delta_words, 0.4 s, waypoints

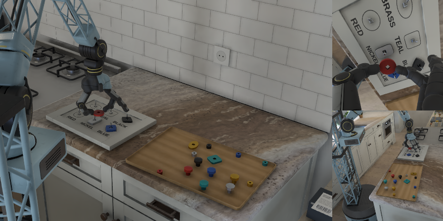R -255 925 1703, 3 100 0, 90 -3 44, 38, tips 0 -31 158, 30 109 168, 0 29 160, -30 110 168. Camera 1913, 1 47 88, 100 -2 0

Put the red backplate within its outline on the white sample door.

R left 81 down 2 away 68 cw 18 close 15t500502499i500499501m500496499r500500500
